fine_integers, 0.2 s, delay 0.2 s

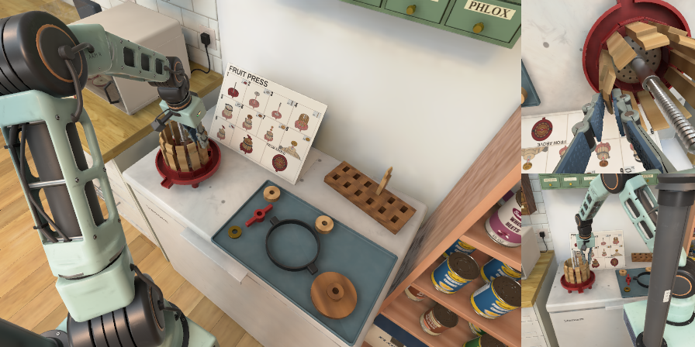R 517 262 161, 25 2 -97, -6 100 0, 15. Base. Camera 27 -236 815, 55 32 -77, 51 -86 1
51686,26159,16147,-861,28904,126,1534,0,0,0

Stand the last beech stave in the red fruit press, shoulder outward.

51686,26163,16950,-860,28906,117,2049,-11,18,0
